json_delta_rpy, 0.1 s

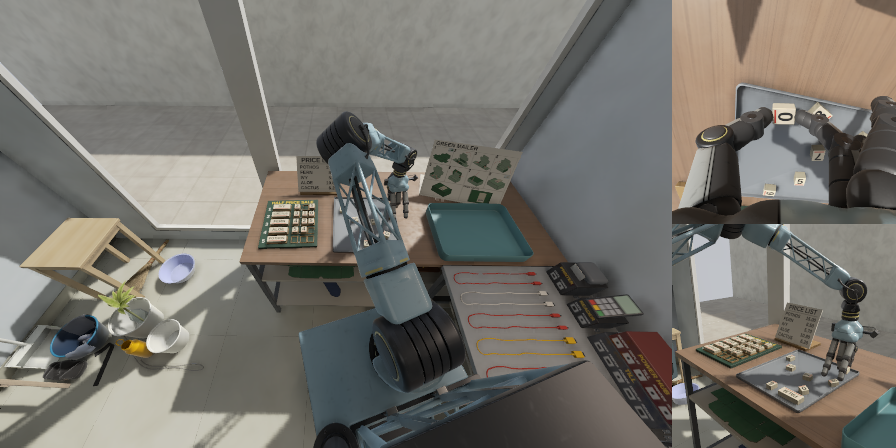R 722 -341 62, -3 0 -100, -99 13 3, 29, tips 0 -27 176, 30 115 165, 0 25 178, -30 113 166. Camera 13 181 909, 60 -18 -78, -29 -96 0

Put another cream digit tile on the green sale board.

{"arm": {"position": {"x": -0.7, "y": 11.9, "z": 5.6}, "rotation": {"roll": 0.1, "pitch": 0.4, "yaw": 5.0}, "grip": 0.09}}
